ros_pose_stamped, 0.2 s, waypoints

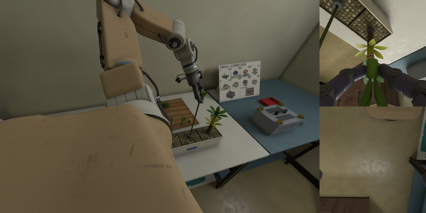R 366 -181 307, 0 0 -100, 0 100 0, 126, tips 0 -74 146, 0 74 147. L 333 468 284, 38 -31 -87, 63 78 0, 10, tips 0 13 146, 0 -13 146. Base. Head 77 40. Camera 38 85 615, 17 74 -65, 97 -23 0
right_pose: {position: {x: 0.3665, y: -0.1813, z: 0.3070}, orientation: {x: 0.000, y: -1.000, z: 0.001, w: 0.000}}
right_gripper: {position: 0.1261}
right_thumb: {thumb_x: 0.0000, thumb_y: -0.0744, thumb_z: 0.1461}
right_index: {index_x: 0.0000, index_y: 0.0737, index_z: 0.1467}
left_pose: {position: {x: 0.3332, y: 0.4681, z: 0.2840}, orientation: {x: 0.324, y: 0.911, z: -0.085, w: 0.241}}
left_gripper: {position: 0.0099}
left_thumb: {thumb_x: 0.0000, thumb_y: 0.0133, thumb_z: 0.1455}
left_index: {index_x: 0.0000, index_y: -0.0132, index_z: 0.1461}
base: {forward: 0.0000, left: 0.0000, turn_left: 0.000}
head: {pan: 1.342, tilt: 0.706}

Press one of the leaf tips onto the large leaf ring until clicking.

right_pose: {position: {x: 0.3667, y: -0.1814, z: 0.3069}, orientation: {x: 0.000, y: -1.000, z: 0.001, w: 0.001}}
right_index: {index_x: 0.0000, index_y: 0.0736, index_z: 0.1468}
left_pose: {position: {x: 0.3703, y: 0.4362, z: 0.2973}, orientation: {x: 0.320, y: 0.911, z: -0.084, w: 0.245}}
left_gripper: {position: 0.0000}
left_thumb: {thumb_x: 0.0000, thumb_y: 0.0033, thumb_z: 0.1416}
left_index: {index_x: 0.0000, index_y: 0.0018, index_z: 0.1401}
head: {pan: 1.340, tilt: 0.706}
